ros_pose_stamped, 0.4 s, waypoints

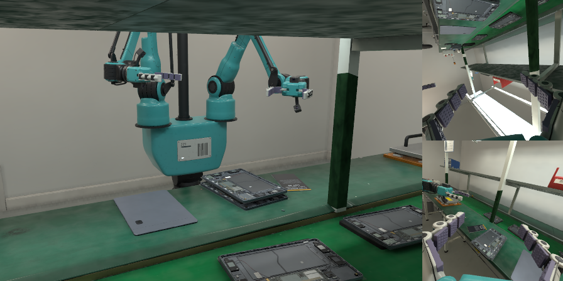R 462 -240 338, 79 61 -7, 61 -79 2, 116. L 630 116 280, 62 -78 -7, 78 62 -3, 116. Camera 1630 -668 403, -87 43 -22, 44 90 0
right_pose: {position: {x: 0.4624, y: -0.2396, z: 0.3380}, orientation: {x: -0.689, y: -0.244, z: -0.648, w: 0.214}}
right_gripper: {position: 0.1160}
left_pose: {position: {x: 0.6302, y: 0.1162, z: 0.2796}, orientation: {x: 0.307, y: 0.664, z: -0.307, w: 0.609}}
left_gripper: {position: 0.1160}

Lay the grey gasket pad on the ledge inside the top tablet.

right_pose: {position: {x: 0.4659, y: -0.2385, z: 0.2957}, orientation: {x: -0.691, y: -0.245, z: -0.646, w: 0.212}}
left_pose: {position: {x: 0.6308, y: 0.1162, z: 0.2389}, orientation: {x: 0.313, y: 0.662, z: -0.303, w: 0.610}}
